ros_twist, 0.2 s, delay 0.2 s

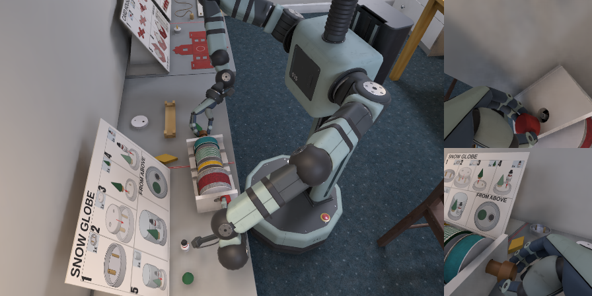R 464 -34 68, 17 69 -71, 98 -17 7, 22, tips 13 22 104, 18 57 106, 3 56 105, -10 51 102. L 490 254 70, -17 -99 2, 34 -4 94, 23, tips 12 -21 104, 20 -57 105, 5 -57 106, -8 -36 47. Base. Camera 653 647 839, -23 -59 -77, -93 36 0

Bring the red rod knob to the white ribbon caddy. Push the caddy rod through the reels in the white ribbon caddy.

right_twist: {linear: {x: 0.000, y: 0.026, z: 0.003}, angular: {x: -0.03, y: -0.27, z: 0.01}}
right_gripper: {position: 0.008}
right_thumb: {thumb_x: 0.000, thumb_y: 0.000, thumb_z: 0.000}
right_index: {index_x: 0.000, index_y: 0.000, index_z: 0.000}
right_middle: {middle_x: 0.000, middle_y: 0.000, middle_z: 0.000}
right_ring: {ring_x: 0.000, ring_y: 0.000, ring_z: 0.000}
left_twist: {linear: {x: 0.000, y: 0.000, z: 0.000}, angular: {x: 0.00, y: 0.00, z: 0.00}}
left_gripper: {position: 0.007}
left_thumb: {thumb_x: 0.000, thumb_y: 0.000, thumb_z: 0.000}
left_index: {index_x: 0.000, index_y: 0.000, index_z: 0.000}
left_middle: {middle_x: 0.000, middle_y: 0.000, middle_z: 0.000}
left_ring: {ring_x: 0.000, ring_y: 0.000, ring_z: 0.000}
cmd_vel: {linear: {x: 0.000, y: 0.000}, angular: {z: 0.00}}
